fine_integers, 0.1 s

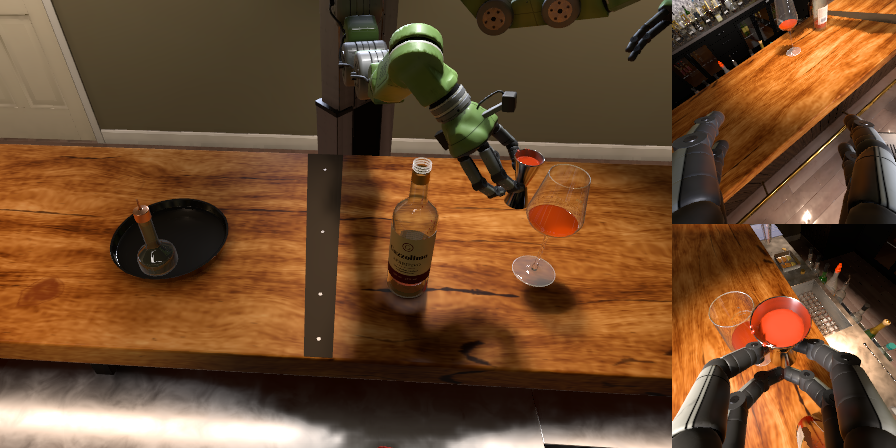R 718 -448 1342, 66 27 -70, 38 -93 0, 13, tips 19 -16 146, 18 14 146, -18 5 143, -18 -6 143. L 673 224 1345, 27 -75 -60, -95 -12 -28, 126, tips 18 74 147, 18 -74 147, -18 -74 147, -18 74 147. Camera 1018 -1071 1851, -56 48 -68, 66 75 -1
71812,-44757,134238,-27215,-5316,-11324,1339,1896,-1574,14603,1842,1365,14582,-1842,510,14281,-1842,-562,14294,67289,22403,134547,17697,-17892,11438,12610,1842,7402,14656,1842,-7409,14653,-1842,-7409,14653,-1842,7410,14652

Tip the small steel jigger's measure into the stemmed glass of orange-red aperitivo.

71798,-44759,134264,-27212,-5313,-11327,46,1888,160,13834,1842,-1031,13456,-1842,-929,13493,-1842,908,13569,67302,22395,134542,17693,-17892,11452,12610,1842,7402,14656,1842,-7410,14652,-1842,-7410,14652,-1842,7410,14652
